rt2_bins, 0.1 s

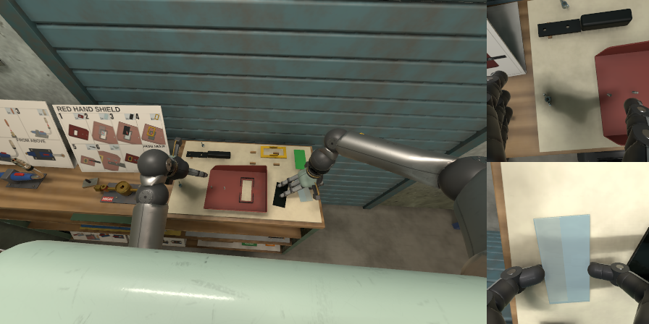R 485 -222 14, -1 2 -100, -19 98 2, 44, tips 0 -33 129, 23 99 132, 0 28 130, -23 99 132. L 464 249 153, 45 2 -89, -16 -98 -9, 126, tips 0 76 145, 23 -74 147, 0 -74 147, -23 -74 147. Base. Head 4 57. Camera 123 5 770, 54 4 -84, 8 -100 0

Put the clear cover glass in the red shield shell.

0 128 128 130 128 128 128 174 128 128 128 128 127 129 128 128 128 128 128 128 128 128 128 128 128 128 0 128 128 128 128 128 128 128 128 128 128 128 128 128 128 128 128 128
